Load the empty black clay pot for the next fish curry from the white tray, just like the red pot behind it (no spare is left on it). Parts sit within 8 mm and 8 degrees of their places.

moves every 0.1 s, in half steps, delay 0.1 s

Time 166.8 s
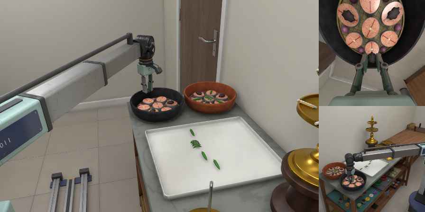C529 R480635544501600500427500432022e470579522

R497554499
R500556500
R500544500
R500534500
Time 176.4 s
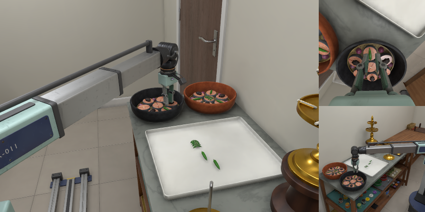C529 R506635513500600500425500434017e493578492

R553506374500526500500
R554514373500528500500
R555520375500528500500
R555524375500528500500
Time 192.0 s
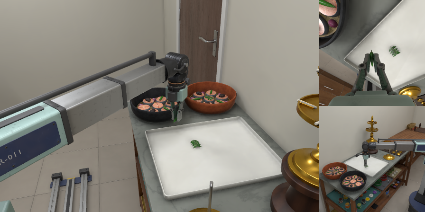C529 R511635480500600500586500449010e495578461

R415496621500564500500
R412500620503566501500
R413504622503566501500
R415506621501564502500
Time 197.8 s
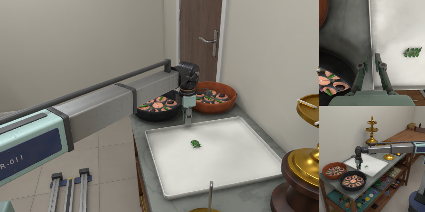C529 R524651492500600500522500402017e508591472

R500522500
R500510500
hold
hold
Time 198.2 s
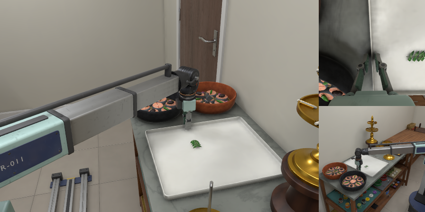C529 R524655492500600500522500402017e508596472

R500500500500500500483
hold
hold
hold
hold
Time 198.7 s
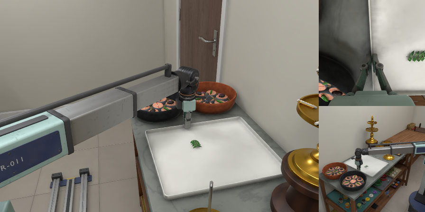C529 R524655492500600500522500402003e508596472

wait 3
R500494500
R502486499503500501500
R501470497508500502500
R502452495515500503500
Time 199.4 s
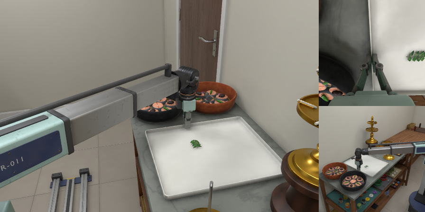C529 R524654492500600500522500402003e509595472

R501432490521500505500
R503414485526500506500
R504396478532500508500
R506382469536500508500
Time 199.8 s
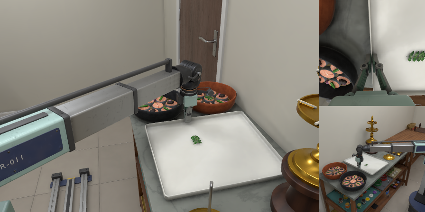C529 R525645491498599511522511403003e510587465

R509376461539500509500
R511374453541500509500
R512376446541500509500
R513378436541500509500
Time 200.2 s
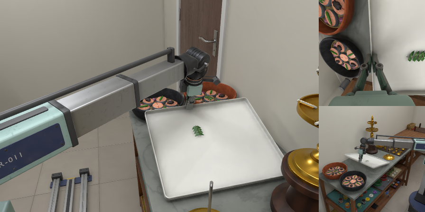C529 R526625485493594532521533408003e512572449

R515382431541500509500
R516386423541500509500
R519392417541500509500
R520396410541500509500
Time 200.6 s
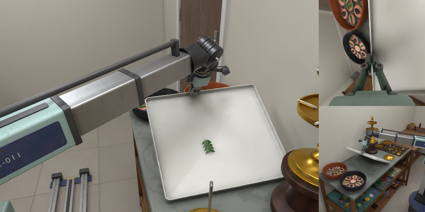C529 R529603472487582556518557420003e517558422

R521404404541500509500
R523410399541502509500
R525416394541502509500
R524424389541502509500
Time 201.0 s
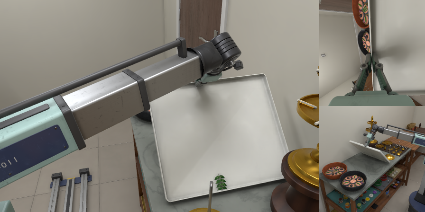C529 R532587457483565574515576437003e521553399

R526430384541500509500
R526438379541500509500
R527446377541500508500
R527454374541502508500
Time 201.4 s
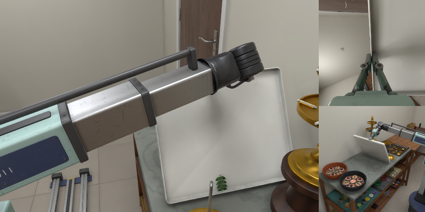C529 R536576440480547586511588454003e525554381

R527464374539502509500
R528470376539502509500
R526480384536500508500
R524488396532502508500
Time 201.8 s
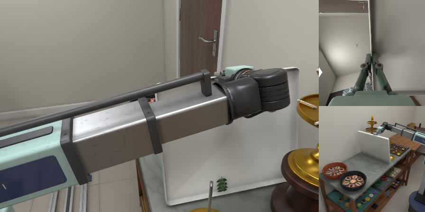C529 R541569416478521595505598479003e530561354

R520494414526502506500
R515498431521502505500
R510500451513502502500
R507500467508502502500
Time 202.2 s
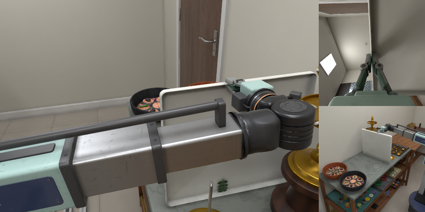C529 R544568403478507597502600493003e532566344

hold
hold
hold
hold
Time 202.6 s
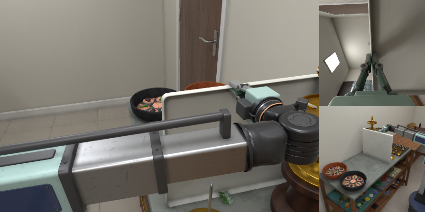C529 R545568399478503597501600497003e533568340

R499500507499500498500
R498500517496500497500
R494500535492500498500
R490502553486500496500
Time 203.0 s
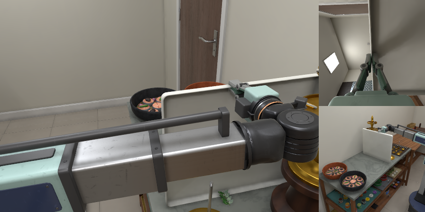C529 R545568401478504597501600496003e533567341

R483504575479500495500
R479506596475500495500
R474512616469500494500
R472518629467500493500
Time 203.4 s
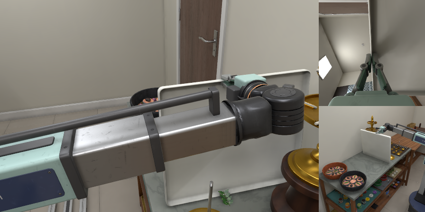C529 R541569416479520596504598481003e529561356

R469526632464500492500
R468532631461500491500
R471542627460500490500
R472550624459498491500
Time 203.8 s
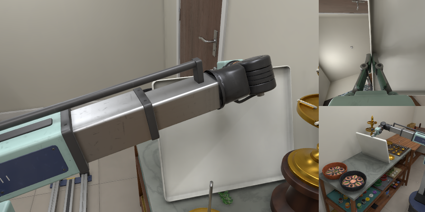C529 R537573435480539590508592462003e526556372

R473558619459498491500
R476564615460500490500
R475572609460500490500
R476580606460500490500
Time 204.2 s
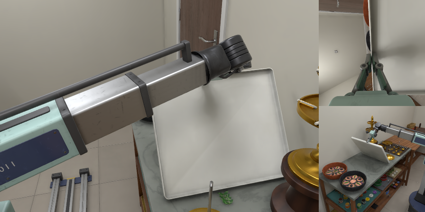C529 R533583455483560578513580441003e522553396

R477588601459500491500
R477594596459500491500
R480598590459500491500
R481602583460498490500
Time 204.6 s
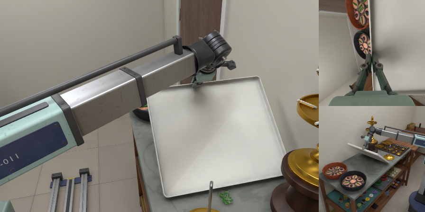C529 R529598472487578561517563424003e517556419

R482608576460498490500
R483614570459498491500
R484618563459498491500
R487622557459500491500
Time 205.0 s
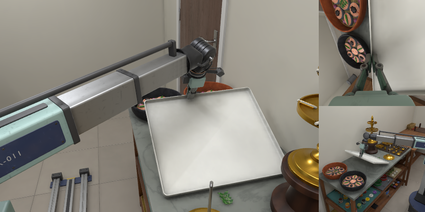C529 R526619486492592538520539410003e513568447

R490624549459500492500
R492622541461500491500
R494614531464498492500
R494602522468498495500
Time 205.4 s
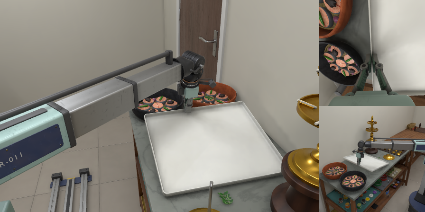C529 R524637493496598519521519404003e510579461

R496584514472498495500
R496570509478500496500
R498548505485500497500
R499532503490500499500
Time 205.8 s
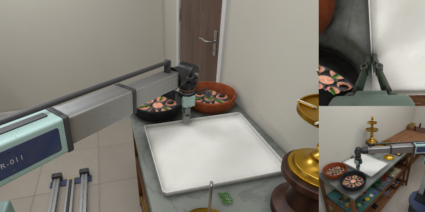C529 R523653495500600502522502402003e508594475

hold
R500506500498500501512
hold
hold
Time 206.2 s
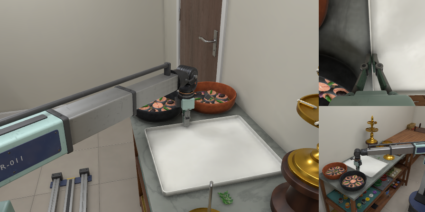C529 R524655495500600500522500402016e508596476

hold
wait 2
R500482500
R501462497
R502444483500502500500
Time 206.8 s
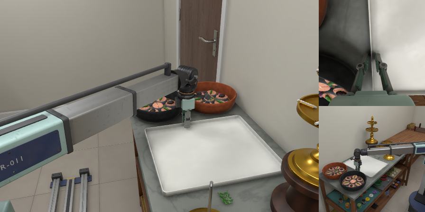C529 R524654495500600500522500402018e508595476

R507440462497506499526
R515452426495518498500
R523470395491530496500
R529486373486546494500
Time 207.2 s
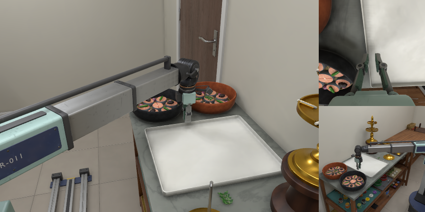C529 R524645490500600499518499402019e509587472

R529496364482558492500
R531500363480566488500
R530500361479570486500
R530500361480570484500
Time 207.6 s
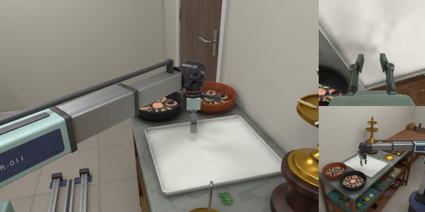C529 R529644469503599490488490401044e511586456

R530500361479570482500
R530500361480570479500
R530500361480570476500
R530500361481568474500
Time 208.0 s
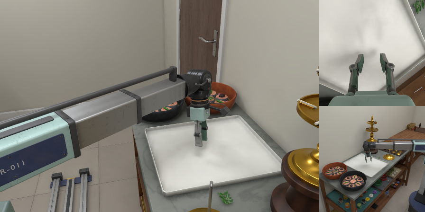C529 R535644443506597475445482419044e514588438

R530500361480568472500
R530500361481566469500
R531500363483566468500
R529500368483558468500
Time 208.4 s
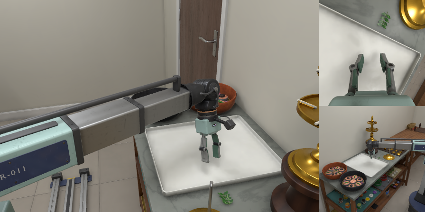C529 R539644423508593464419485444044e515589428

R525500378487550471500
R520500403490538478500
R516500428493526483500
R509500459495514491500
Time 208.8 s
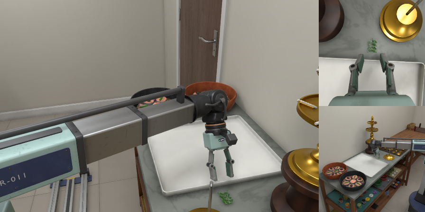C529 R544644402511588454404497472044e517592414

hold
hold
hold
hold
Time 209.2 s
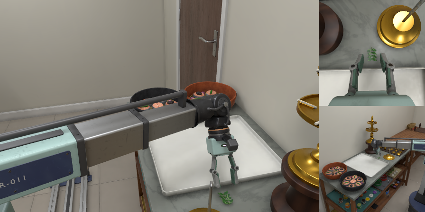C529 R545644397511587451402500478044e518592411

R501518502
R501536502
R501548502
R498548501
R498540501
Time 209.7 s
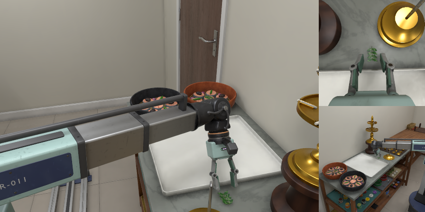C529 R545648397511586451402500478044e518596411

R500530500
R500522500
R500514500500502500500
hold
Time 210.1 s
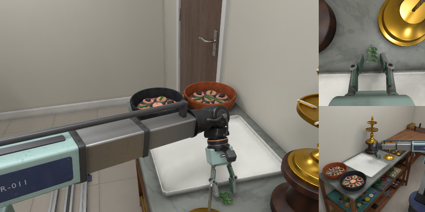C529 R545654397511586451402500478044e518601411

hold
hold
R500500500500500500487
hold
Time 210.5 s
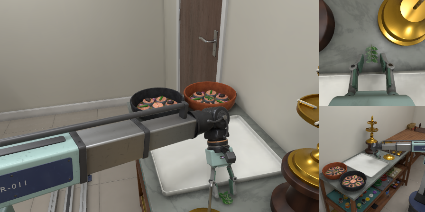C529 R545655397511586451402500479044e518602411

hold
hold
hold
hold
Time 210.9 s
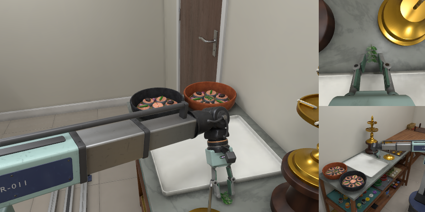C529 R545655397511586451402500479032e518602411

R500482500
R500460500500500500497
R501430502500500500496
R499416507500500500509
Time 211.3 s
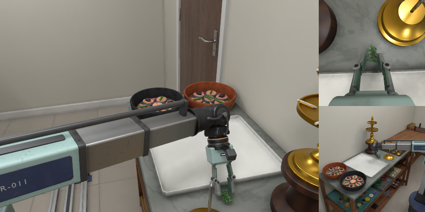C529 R545651397511586451402500479031e518600411

R495420532503500501490
R492436561508500502505
R488462595515500503500
R485484619523500506500
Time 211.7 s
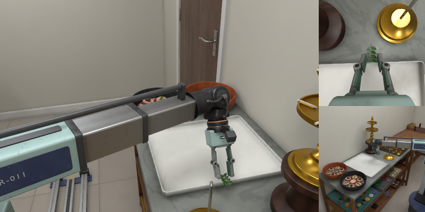C529 R544639403510588453402500479029e518589414

R482496635533500507497
R481502642539500509500
R483504620539500509500
R490504578
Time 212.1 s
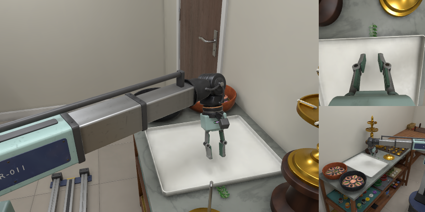C529 R541638425507595470402500479031e518583425

hold
hold
hold
hold
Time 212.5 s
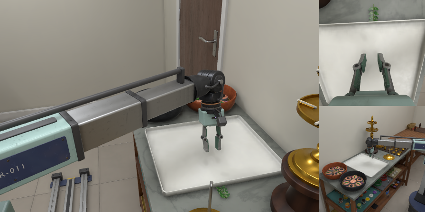C529 R540638432505597478402500479031e518582429

R503504480495500498500
R505508459487500498513
R511514424479502495500
R515520397474502494500
R516524382469502494500
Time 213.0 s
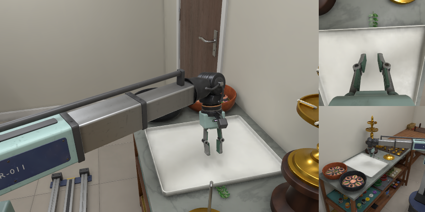C529 R541640424506595471402500479040e518585424

R515524381469502494500
R513518402472502495500
R510512426478502496500
R505506459485500497500
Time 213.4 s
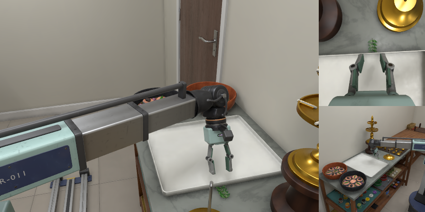C529 R544643407509590457402500480044e519590417

hold
hold
hold
hold
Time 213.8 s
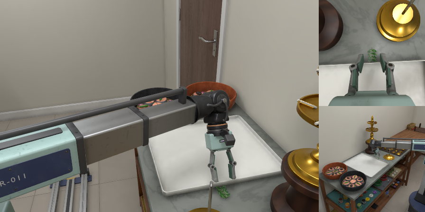C529 R544644402510587451402500480044e518592416

R500512500
R500526500
R500536500
R500540500
R499536503
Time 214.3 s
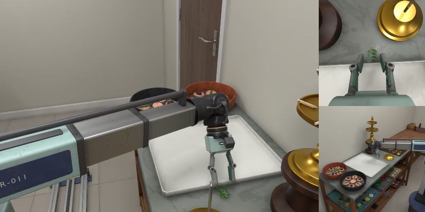C529 R544647402510587451402500480044e518595416

R498528505
R499518510
R498512513
R498506513
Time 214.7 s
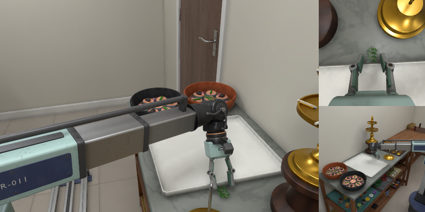C529 R544652403510587451402500480044e518600417

R498504513
R497502511
R498502508
R498502505
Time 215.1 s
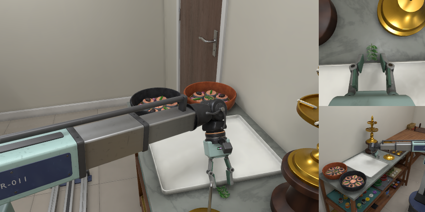C529 R544652405510586451402500480044e518600418

hold
hold
R502508495
R503512489
R502516487
